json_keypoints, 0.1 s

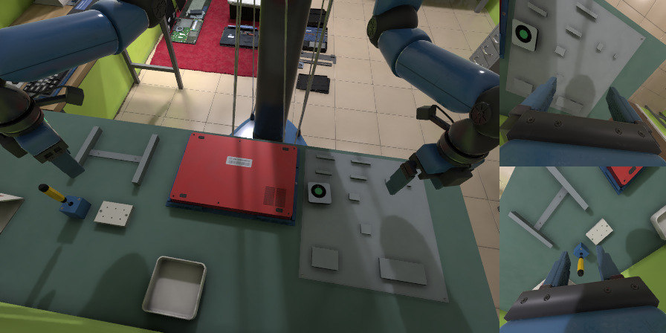R 572 -383 177, -1 0 -100, 56 83 0, 50. L 482 337 138, 0 0 -100, -29 96 0, 94. Base. Camera 794 19 633, -51 -7 -86, -16 99 2
{"right": {"points": [573.2, -382.7, 296.8, 552.8, -411.3, 176.9, 592.0, -353.7, 176.7]}, "left": {"points": [481.7, 337.4, 257.7, 465.3, 391.5, 137.5, 498.4, 282.4, 138.0]}, "base": [0.0, 0.0, 0.000]}

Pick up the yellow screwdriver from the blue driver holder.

{"right": {"points": [582.8, -396.9, 294.4, 559.2, -421.7, 174.3, 606.5, -370.6, 174.6]}, "left": {"points": [479.5, 339.0, 255.4, 462.7, 393.4, 135.4, 496.7, 284.6, 135.5]}, "base": [0.1, -0.1, 0.000]}
